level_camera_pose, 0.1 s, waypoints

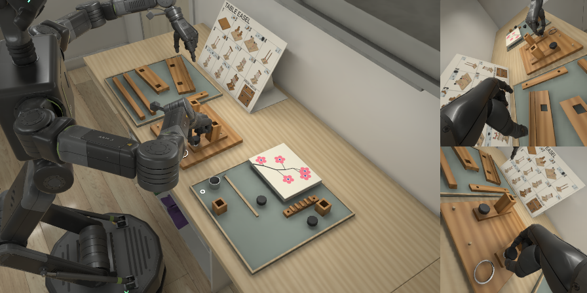R -86 952 1010, 1 100 -2, 45 1 89, 15, tips 15 26 124, 16 67 125, 6 45 63, -10 42 56, -22 41 51. L -141 874 1419, 0 100 0, -72 0 69, 56, tips 15 2 124, 15 -95 125, 6 -44 74, -10 -40 66, -22 -39 60. Base. Camera 1887, 0 70 71, 100 0 0
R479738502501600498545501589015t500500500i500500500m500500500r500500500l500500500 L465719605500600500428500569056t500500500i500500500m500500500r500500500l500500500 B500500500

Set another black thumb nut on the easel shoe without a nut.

R479739503501600498545501589000t501513497i501487496m500499500l501499501 L465719605500600500428500570056t501500500i500499500m500500501l501500500
